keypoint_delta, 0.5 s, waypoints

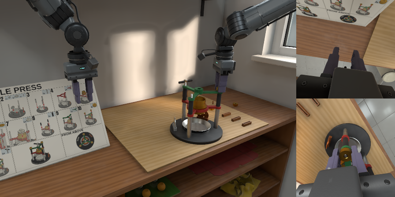R 297 296 890, 0 100 0, 6 0 -100, 27. L -218 268 709, 0 100 0, 86 0 51, 30. Base. Camera 505, 0 36 93, 100 1 0

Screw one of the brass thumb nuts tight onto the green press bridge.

R500499499499501522502501478 L500500500 B500500500
